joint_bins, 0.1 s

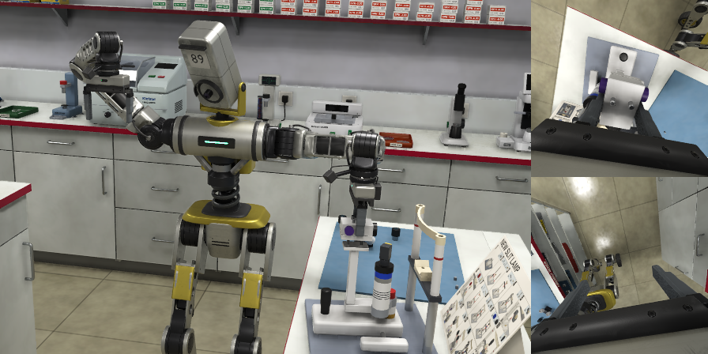R joints -5 132 44 103 -39 106 -140, 301 -269 483, 0 0 -100, 0 -100 0, 110. L joints 104 59 -89 64 -89 105 -76, 493 461 295, 0 -1 -100, -99 -16 1, 49. Torso joints 415. Base. Camera 2003 475 846, -95 -16 -28, -18 98 4

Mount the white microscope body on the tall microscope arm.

128 128 128 128 128 128 128 255 128 128 128 128 128 128 128 90 128 128 128 128
